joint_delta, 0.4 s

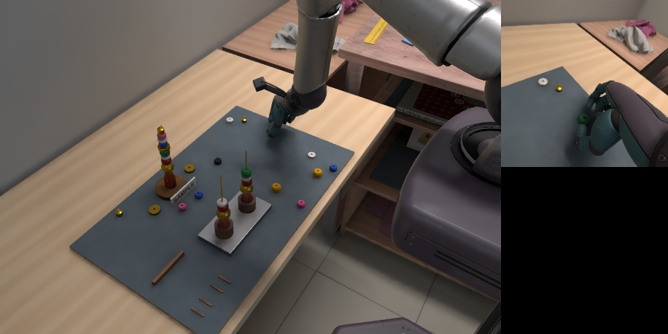R joints 10 74 -13 93 6 -25 49, 586 -194 788, 28 19 -94, 55 -83 -1, 19, tips 17 23 106, 17 70 108, 6 43 74, -10 41 66, -21 39 60. Torso joints 800. Base. Camera 60 566 1512, 45 -58 -68, -79 -61 -1

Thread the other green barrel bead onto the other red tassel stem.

R505531502475503494499493t500505500i500495500m500500501r500499500l501500500 B500500500
